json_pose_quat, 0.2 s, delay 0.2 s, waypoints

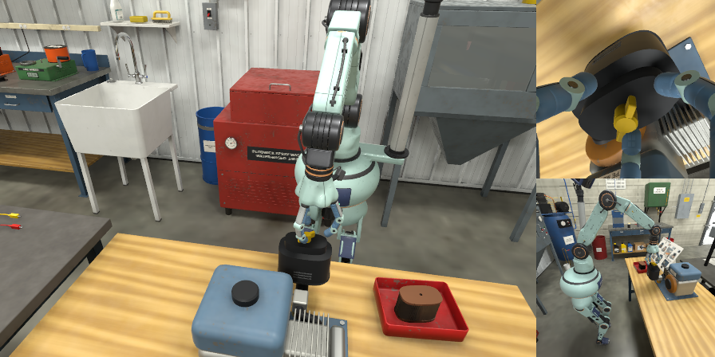R 501 6 229, 0 -1 -100, 84 55 0, 56, tips 0 -34 147, 30 17 146, -30 24 147. Base. Camera 1132 89 740, -82 -26 -51, -30 95 1
{"arm": {"position": [0.501, 0.006, 0.229], "rotation": [0.002, 0.476, 0.880, -0.002], "gripper": 0.056, "thumb": [0.000, -0.034, 0.147], "index": [0.030, 0.017, 0.146], "middle": [-0.030, 0.024, 0.147]}, "base": [0.000, 0.000, 0.000]}

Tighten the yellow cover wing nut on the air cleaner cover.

{"arm": {"position": [0.540, -0.019, 0.229], "rotation": [-0.002, 0.506, 0.862, 0.000], "gripper": 0.053, "thumb": [0.000, -0.033, 0.147], "middle": [-0.030, 0.017, 0.147]}, "base": [-0.001, 0.000, 0.000]}
